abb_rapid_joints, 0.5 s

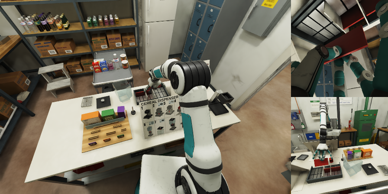R joints -16 40 90 -19 24 14, 747 166 169, 47 0 -88, 84 30 44, 1, tips 0 -7 146, 89 -29 145, 5 7 148, -6 7 147, -89 -29 145. Torso joints 771. Base. Camera 21 193 854, 65 4 -76, 7 -100 0
MoveAbsJ [-16.1,39.9,90.1,-18.5,24.1,13.9], vmax, fine, tool0;
g_MoveTo 0.9;
Set_thumb [0.0,-7.0,146.1];
Set_index [89.4,-28.7,144.6];
Set_middle [5.3,7.1,148.0];
Set_ring [-6.1,7.2,146.9];
Set_little [-89.4,-28.6,144.6];
Set_torso [770.9];
Set_base [0.0,0.0,0.0];

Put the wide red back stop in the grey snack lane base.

MoveAbsJ [-10.0,44.0,90.0,-17.6,15.2,8.7], vmax, fine, tool0;
g_MoveTo 5.7;
Set_thumb [0.0,11.0,133.9];
Set_index [89.1,-28.5,144.7];
Set_middle [-8.5,-9.0,134.0];
Set_ring [5.5,-7.3,135.0];
Set_little [-89.4,-28.5,144.6];
Set_base [0.2,-0.1,0.0];
